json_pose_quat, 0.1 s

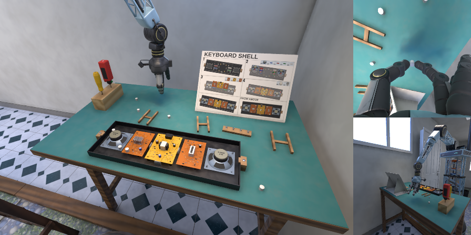R 786 85 87, 1 0 -100, 89 46 1, 11, tips 0 -18 176, 30 120 162, 0 16 178, -30 119 162. Base. Camera 87 -413 523, 69 41 -60, 48 -88 -4
{"arm": {"position": [0.786, 0.085, 0.087], "rotation": [0.005, 0.518, 0.855, 0.003], "gripper": 0.011, "thumb": [0.000, -0.018, 0.176], "index": [0.030, 0.120, 0.162], "middle": [0.000, 0.016, 0.178], "ring": [-0.030, 0.119, 0.162]}, "base": [0.000, 0.000, 0.000]}

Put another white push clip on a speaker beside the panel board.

{"arm": {"position": [0.753, 0.044, 0.089], "rotation": [0.002, 0.519, 0.855, 0.000], "gripper": 0.000, "thumb": [0.000, -0.016, 0.175], "index": [0.030, 0.119, 0.162], "middle": [0.000, 0.013, 0.177], "ring": [-0.030, 0.119, 0.163]}}
